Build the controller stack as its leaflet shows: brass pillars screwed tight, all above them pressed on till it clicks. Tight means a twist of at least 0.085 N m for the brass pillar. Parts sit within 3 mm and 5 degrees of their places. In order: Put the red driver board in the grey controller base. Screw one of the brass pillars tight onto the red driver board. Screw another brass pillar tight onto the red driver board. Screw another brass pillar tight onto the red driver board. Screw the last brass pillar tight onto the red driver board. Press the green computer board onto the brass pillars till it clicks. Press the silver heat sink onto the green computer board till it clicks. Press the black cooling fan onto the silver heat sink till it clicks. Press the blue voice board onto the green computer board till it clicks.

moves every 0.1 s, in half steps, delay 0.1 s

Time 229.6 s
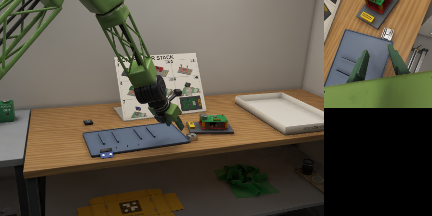C519 R517625565539575554580501440050e441482490

R501512504502494498500
R500502502
hold
hold
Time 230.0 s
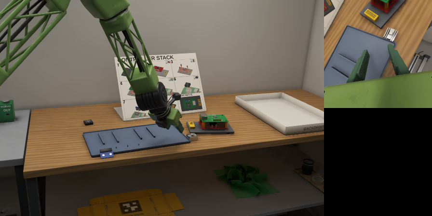C519 R517628566537572558584500446050e444484490

hold
hold
hold
R502500500
R504500501
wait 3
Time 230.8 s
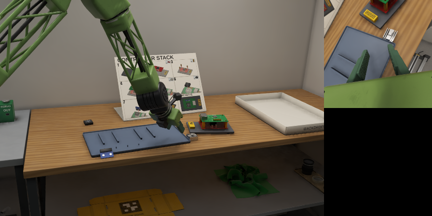C519 R517628566537572558584500445050e445485490

R502500502499502506500
R506500501498506512500
R508500502495508513500
R510498502493510515500
